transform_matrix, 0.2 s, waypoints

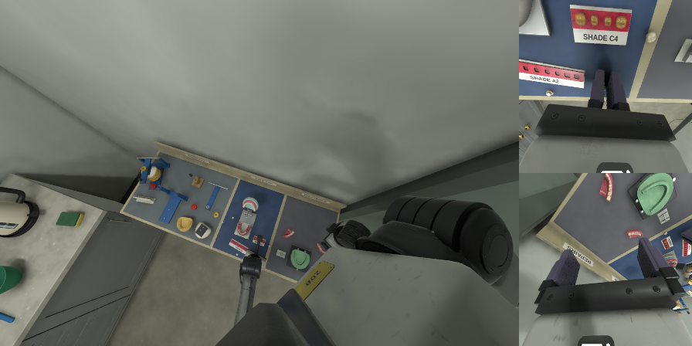R 20 -260 223, 0 0 -100, 0 100 0, 94. L 152 29 19, 7 -16 -99, -92 -39 0, 9. Base. Camera 202 -36 961, 27 -23 -94, -65 -76 0
right matrix: -1.000 -0.001 0.000 0.020 -0.001 1.000 0.000 -0.260 0.000 0.000 -1.000 0.223; gripper: 0.094
left matrix: 0.387 -0.920 0.067 0.152 -0.906 -0.393 -0.157 0.029 0.171 0.000 -0.985 0.019; gripper: 0.009
base: 0.000 0.000 0.000

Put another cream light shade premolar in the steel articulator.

left matrix: 0.387 -0.920 0.068 0.152 -0.906 -0.393 -0.157 0.029 0.171 0.000 -0.985 0.019; gripper: 0.000
